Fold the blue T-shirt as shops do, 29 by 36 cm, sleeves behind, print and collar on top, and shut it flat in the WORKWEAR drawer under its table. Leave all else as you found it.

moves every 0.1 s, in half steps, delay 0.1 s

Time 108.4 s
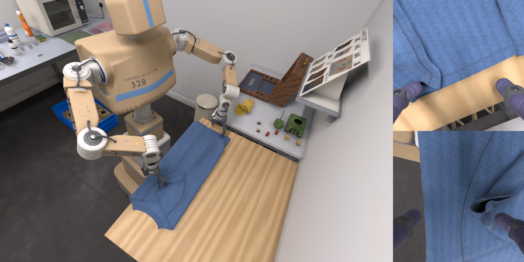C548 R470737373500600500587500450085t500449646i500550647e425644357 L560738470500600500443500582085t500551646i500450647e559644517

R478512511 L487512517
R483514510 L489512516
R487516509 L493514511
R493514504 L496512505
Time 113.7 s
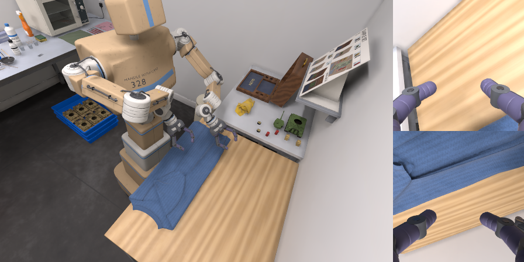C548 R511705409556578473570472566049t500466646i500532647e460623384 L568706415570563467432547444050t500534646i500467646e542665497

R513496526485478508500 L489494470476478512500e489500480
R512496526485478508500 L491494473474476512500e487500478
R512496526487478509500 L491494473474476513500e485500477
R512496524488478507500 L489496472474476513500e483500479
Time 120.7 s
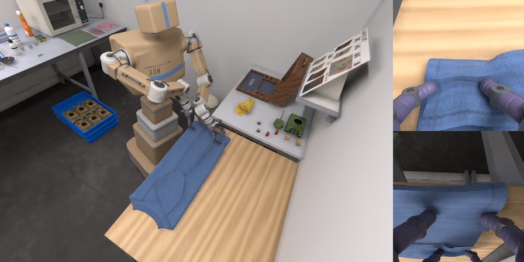C548 R526744479550582471550500587049t500466646i500532646e466663458 L568744454564567463450500413050t500534646i500467646e535698542

Li500501501
L499504502t500500499
Ri500502501
Rt500505500i500496501 Lt500495500i500505501
R496502499 L498504501t500496500i500505500
R495502496t500505500i500495500 L496504499t500496500
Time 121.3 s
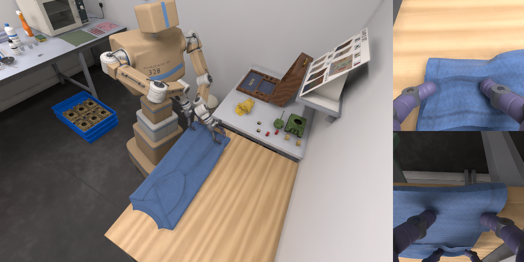C548 R526744479550582471550500587049t500467646i500532646e466663458 L568744454565567463450500413049t500533646i500466647e535698542

R495504495t500506500i500495500 L497504497t500495500i500505500
R493504494i500495500 L495504496i500505500
R493502494t500506500i500495500 L495504496t500496500
Rt500506500i500495500 L497504497t500495500i500505500
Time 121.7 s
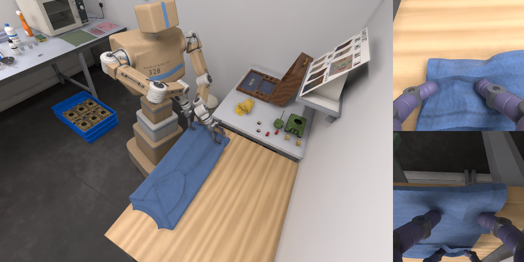C548 R526744478550582472550499587040t500473646i500529647e466663457 L567744453565567463450500413043t500528646i500468647e534697541

R495504496t500506500i500495500 L497504497t500495500
R493504494t500506500i500495500 L497504497t500495500i500501500
R493504494t500506500i500501500 L497504497t500495500
R495504496t500506500i500501500 L495504496t500495500
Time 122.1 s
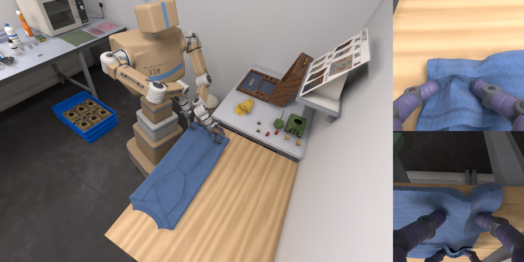C548 R525744477550582471550500587032t500478647i500526647e465663456 L566744452565567463450500413038t500523646i500468647e533697540

R495504496t500506499 Lt500495500i500501500
R495504496t500507499 L496504499t500495500i500501500
R495504496 L497504497t500495500i500501500
R493504494t500505500i500499500 L497504497t500495500i500501500
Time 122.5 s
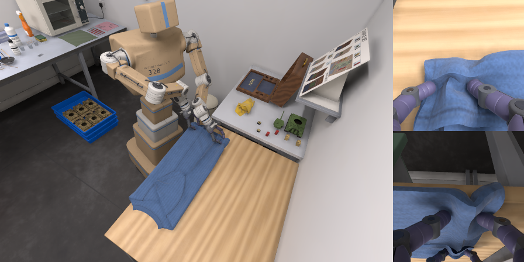C548 R525744476550582471550500587028t500484646i500529646e465663455 L566744451565567463450500413035t500518646i500466647e532697539

Rt500505500i500499500 L496504499t500495500i500501500
R495504496t500505500i500499500 L496504499t500495500i500501500
R495504496t500505500i500499500 L497504497t500494500i500501500
R493504494t500505500i500499500 L497504497t500494500i500501500
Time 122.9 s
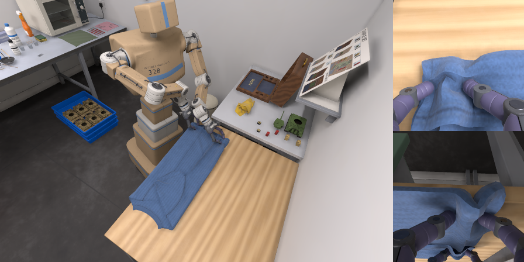C548 R524744475550582472550499587025t500489646i500530646e464663454 L565744450565567463450500414032t500513646i500463647e531696538

R493504494t500506500i500499500 L498504499t500494500i500501500
Rt500506500i500499500 L498504499t500494499i500501500
R496504499t500506500i500499500 Lt500494499i500501500
Rt500507496i500489498 Lt500498499
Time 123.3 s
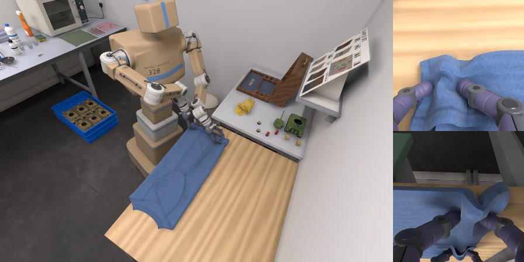C548 R523744474550582472550499587020t500495647i500532646e463662453 L564744449565567463450500414028t500506647i500462646e530695537

Rt500518489i500469490 Lt500488493i500521496
Rt500527480i500454478 Lt500477485i500540487
Rt500526481i500457477 Lt500472479i500550478
Lt500477485i500540481
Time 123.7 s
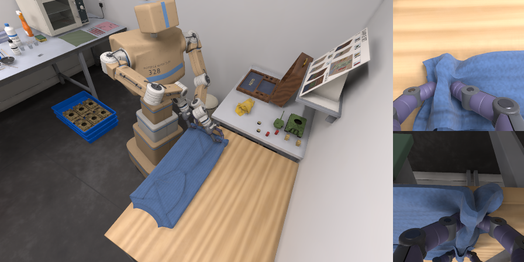C548 R523745474550582472550499587003t500502643i500522644e463663453 L565745449565567463450500413003t500495641i500475644e530695537

R498500501 Lt500477485
Rt500525482
Li500540479
Lt500478483i500541479
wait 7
R498498501 L501500502
R498490501e495504496 L501492502e490492497
R498480501e489502495 L501480502e490480497
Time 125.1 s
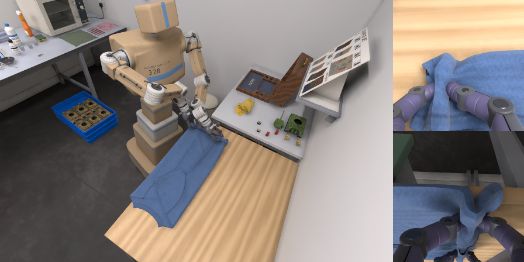C548 R523745474550582472550500587003t500503643i500522644e463662453 L564745448564567463450500413001t500493642i500476644e530696537

R498468501e489492495 L499466502e494466498
R499456502e488484497 L497454503e499458498
R498446501e488478497 L497444503e501454498
R498444501e490474497 L499444504e499454498
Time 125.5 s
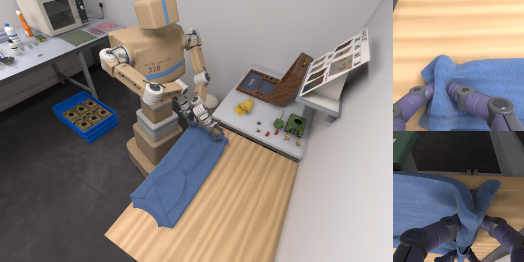C548 R523739474550582472550500587002t500503643i500522644e461661452 L565739448564567463450500413001t500493642i500476645e529690537

R497450503e492470498 L499450502i500541478e497454497
R497454503e492470500 L499454502e495452496
R498456501e492470500 L498456501e495452496
R498456501e492468498 L497454503e495454496
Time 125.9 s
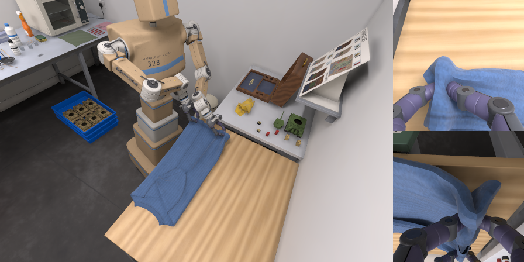C548 R523728474550582472550500587002t500503643i500522644e460655452 L565728448564567463450500413001t500493642i500476645e530680537

R499452502e494466498 L497452503e497454497
R499452502e494466498 L499452504e497454497
R498452501e494468498 L499452502e497454497
R498456501e494470498 L499456502e495454495
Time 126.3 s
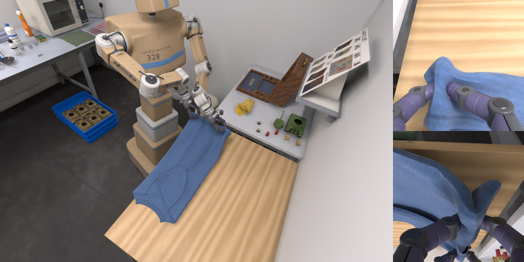C548 R523719474550582472550500587002t500503643i500522644e458648452 L565719449564567463450500413001t500493642i500476645e529671537

R497456503e494468500 L498456501e495454496
R497456503e494468500 L497456503e497454497
R497454503e494468498 L499454504e497454497
R498454501e494468498 L499452504e497454497
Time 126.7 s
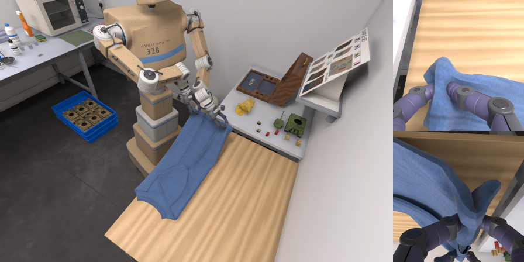C548 R523710474550582472550500587002t500503643i500522644e457642452 L564710448564567463450500413001t500493642i500476645e529662537

R498454501e494468500 L499454502e497454495
R498456501e494470500 L497456503e497456495
R498456501e492470500 L499454504e497454497
R498462501e489474501 L499460504e495454496
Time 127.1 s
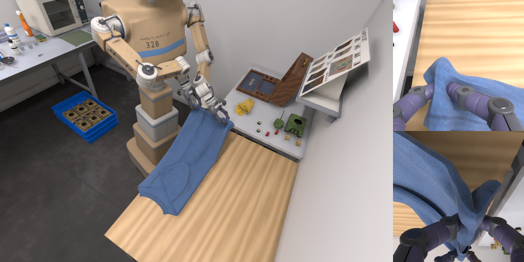C548 R523701474550582472550500587002t500503643i500522644e456635452 L565701448564567463450500413001t500493642i500476645e529653537

R499468502e489478501 L499468502e491456494
R497480503e489492501 L498480501e493472494
Re494502500
hold
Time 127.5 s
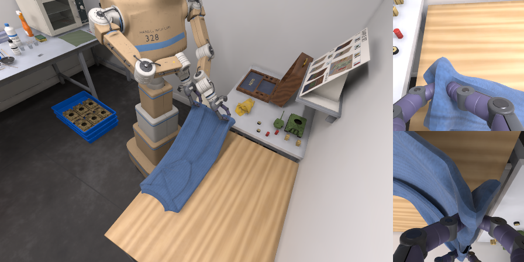C548 R523695474550582471550500587002t500503643i500522644e454631453 L565696448564567463450500413001t500493642i500476645e528645537

hold
hold
hold
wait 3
B500499500
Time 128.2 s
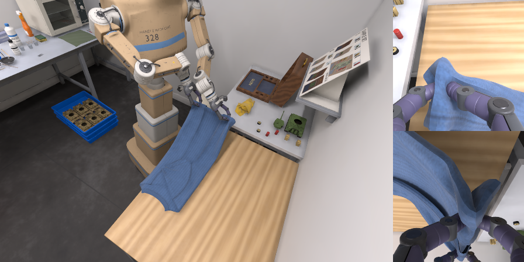C548 R523695474550582471550500587002t500503643i500522644e454632453 L565695448564567463450500413001t500493642i500476645e528645537

B502493500
B505482499
B508469498
B511457497
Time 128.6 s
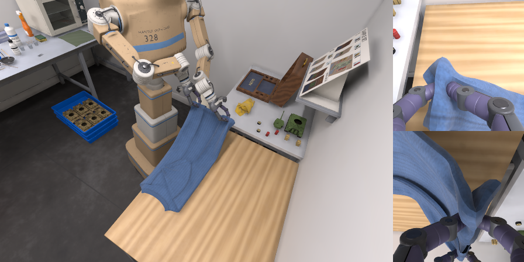C548 R521695471549582471550500587002t500503643i500522644e452632450 L563695445564567462450500414001t500493642i500476645e526645534

B514447497
B516441497
B517436496
B517437496
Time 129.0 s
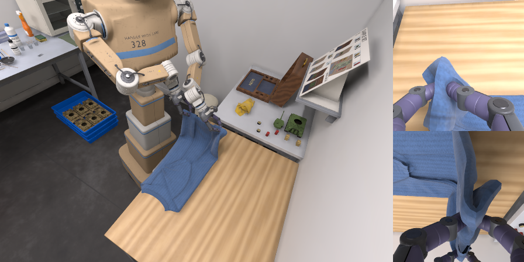C548 R507695449549582471551500586002t500503643i500522644e439632431 L548695423564567462449500414001t500493642i500476645e514645515

B517436496
B515441497
B513449497
B511459497
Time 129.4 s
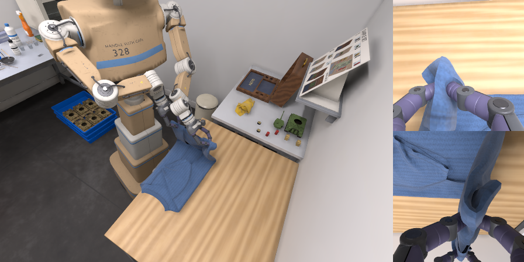C548 R492695426549582471552500586002t500503643i500522644e424632409 L533695400564567462448500414001t500493642i500476645e500645492

L504496509 B508470498
B504483499
hold
hold
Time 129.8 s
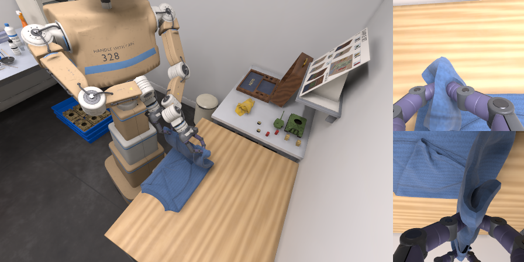C548 R486695416549582470552500585002t500503643i500522644e417632398 L526696390563567461448500415001t500493642i500476645e493646480

hold
hold
hold
R498496501 L498498501
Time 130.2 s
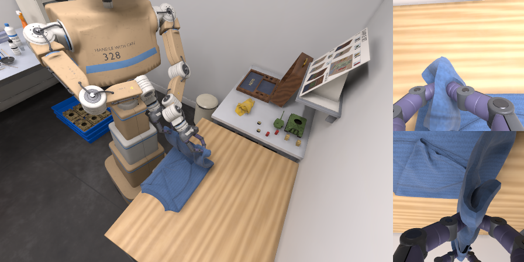C548 R486695417549582470552500585002t500503643i500522644e416632398 L527695391563567461448500415001t500493642i500476645e493645480

hold
R499496504
hold
hold
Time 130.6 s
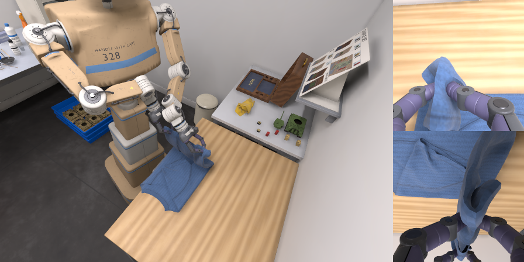C548 R486695417549582470552500585002t500503643i500522644e416632398 L527696391563567461448500415001t500493642i500476645e493645480

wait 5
R497498503
R497506503e494520500 L499506504e497508497
R498522501e489546503 L499522504e497524497
R498540501e486564505 L497538503e497536495
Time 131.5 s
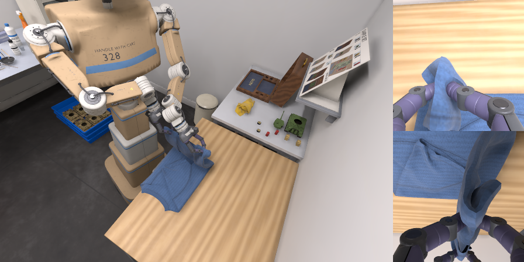C548 R486697417549582470552500585002t500503643i500522644e416633398 L527697391563567461448500415001t500493642i500476645e493646480

R498548501e485566502 L498548501e493538494
R498546501e487562503 L499548502e493540494
R498540501e491556502 L499540504e497540497
R498536501e493554502 L498536501e499538496
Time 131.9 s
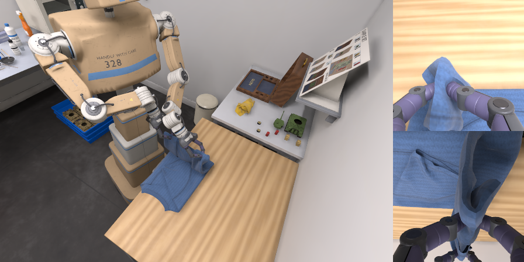C548 R486707417549582470552500585002t500503643i500522644e413647400 L527708391563567461448500415001t500493642i500476645e492654480

R497540503e491556502 L498538501e499540496
R497540503e491558504 L498538501e499542496
R498532501e492558506 L499532504e501542498
R498520501e495554511 L499520504e504534499
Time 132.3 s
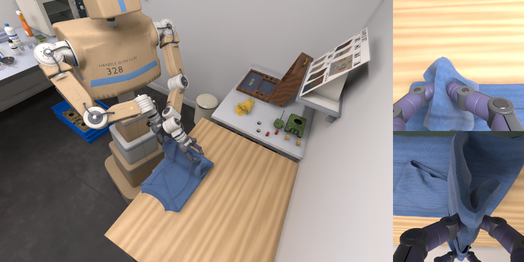C548 R486716417549582470552500585002t500503643i500522644e411659401 L527716391563567461448500415001t500493642i500476645e492663480

Re495536511 L499506504
L499496502
hold
hold
